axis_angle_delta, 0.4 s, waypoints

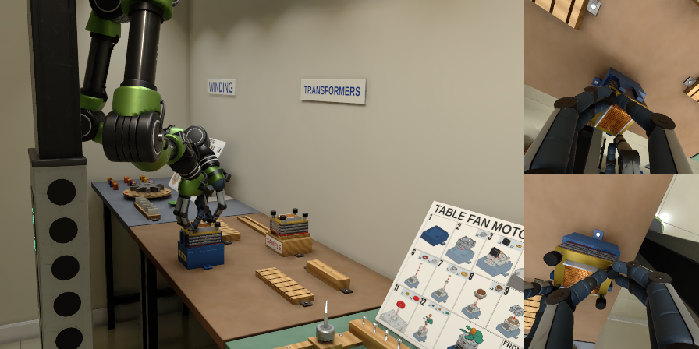R 225 -32 947, -4 4 -100, -92 -39 2, 8, tips 0 -14 144, 12 10 145, -12 11 145. L 306 32 947, -5 -1 -100, 43 -90 -2, 8, tips 0 14 145, 12 -9 147, -12 -12 147. Base. Camera -217 -1375 1340, 44 88 -17, 90 -44 2

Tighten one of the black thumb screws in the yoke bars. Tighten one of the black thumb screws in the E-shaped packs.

right position: 0.1 -0.2 0.1; rotation: 0.00 -0.01 -1.00 55.1; gripper: 0.0; thumb: 0.0 0.5 -0.1; index: 0.0 -0.3 -0.1; middle: 0.0 -0.5 -0.1
left position: -0.2 -0.1 0.1; rotation: -0.01 0.00 -1.00 55.1; gripper: 0.0; thumb: 0.0 -0.8 -0.3; index: 0.0 0.6 -0.2; middle: 0.0 0.7 -0.2
base: 0.0 0.0 0.0
